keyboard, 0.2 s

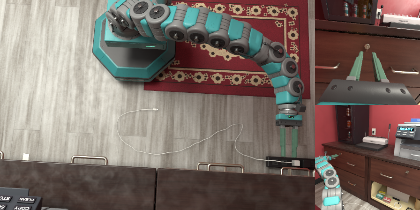R 457 1108 20, -7 1 -100, -100 0 7, 26. Camera 1780, 0 99 17, 100 0 0

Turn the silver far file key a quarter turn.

-
